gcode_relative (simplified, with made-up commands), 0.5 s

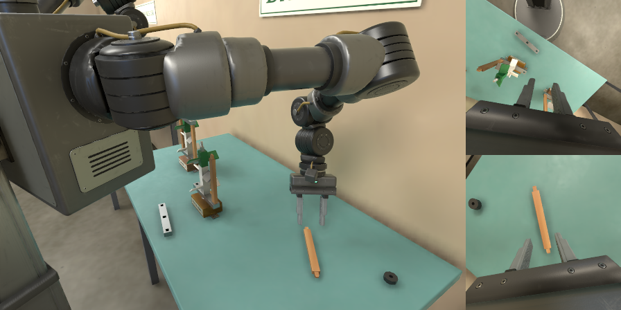R 413 -409 65, -30 -16 -94, -47 88 0, 46. L 330 73 331, 0 0 -100, 15 99 0, 34. Base. Camera -171 -559 531, 75 50 -43, 55 -84 -2

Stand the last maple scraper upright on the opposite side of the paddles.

T1 G91 G1 X-4.3 Y-1.1 Z-37.4
